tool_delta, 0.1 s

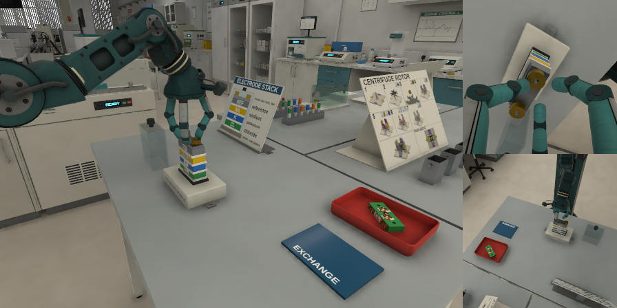R -103 220 608, 0 100 1, -86 1 -51, 35, tips 0 -24 151, 23 13 152, -24 14 152. Base. Camera 385, 0 41 91, 100 0 0

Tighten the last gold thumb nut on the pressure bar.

R512488505499501487507t500489503i500500500m501500500 B500500498
